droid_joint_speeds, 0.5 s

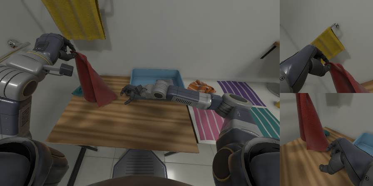R joints 34 68 -95 103 63 -32 57, 430 98 147, -25 63 -74, 88 47 10, 33, tips 15 14 124, 15 80 125, 6 43 74, -10 40 66, -21 39 60. L joints 68 64 -44 132 38 -75 34, 482 281 412, 74 3 -67, -67 -2 -74, 0, tips 17 -39 123, 16 -56 124, 7 -45 63, -11 -43 56, -22 -42 51. Torso joints 501. Base. Head 0 52. Camera 108 1 615, 61 0 -79, 0 -100 0

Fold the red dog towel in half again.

[0.00, 0.00, 0.00, 0.00, 0.00, 0.00, 0.00, 0.66, 0.000, 0.000, 0.000, 0.000, 0.000, 0.000, 0.000, 0.000, 0.000, 0.000, 0.000, 0.000, 0.000, 0.000, 0.000, 0.00, 0.00, 0.00, 0.00, 0.00, 0.00, 0.00, 1.00, 0.000, 0.000, 0.000, 0.000, 0.000, 0.000, 0.000, 0.000, 0.000, 0.000, 0.000, 0.000, 0.000, 0.000, 0.000, 0.000, 0.000, 0.000, 0.000, 0.00, 0.00]
